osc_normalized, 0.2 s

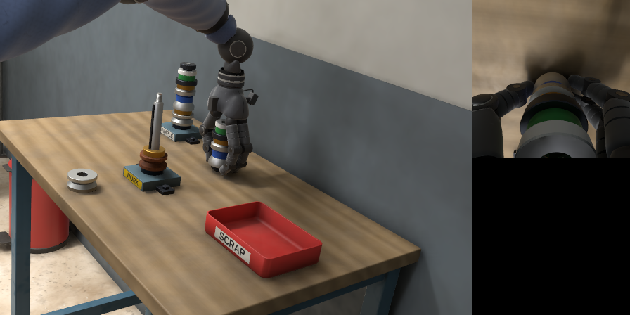R 919 192 26, 1 0 -100, 17 -99 0, 50, tips 0 -37 177, 15 35 178, -15 35 178. Camera 303 -885 497, 49 80 -35, 87 -47 14

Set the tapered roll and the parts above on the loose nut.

[0.000, 0.001, 0.004, 0.000, 0.000, 0.000, 0.22, 0.000, -0.045, 0.001, 0.000, 0.044, 0.001, 0.000, 0.044, 0.000]
